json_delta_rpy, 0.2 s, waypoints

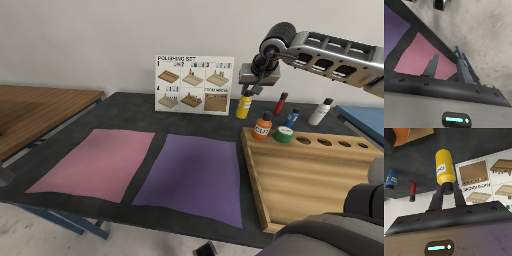R 467 -437 188, 46 -30 -83, 55 83 1, 25. L 350 230 201, 0 0 -100, 0 100 0, 44. Base. Head -24 39. Camera 118 -35 397, 71 -32 -63, -41 -91 0

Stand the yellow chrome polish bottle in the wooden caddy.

{"right": {"position": {"x": -31.7, "y": -45.9, "z": 1.0}, "rotation": {"roll": 0.0, "pitch": 0.0, "yaw": -0.5}, "grip": 0.00}, "left": {"position": {"x": -0.2, "y": 0.0, "z": 0.0}, "rotation": {"roll": 0.1, "pitch": 0.0, "yaw": 0.0}}, "base": {"forward": -0.2, "left": 0.0, "turn_left": 0.0}, "head": {"pan": 0.1, "tilt": 0.0}}
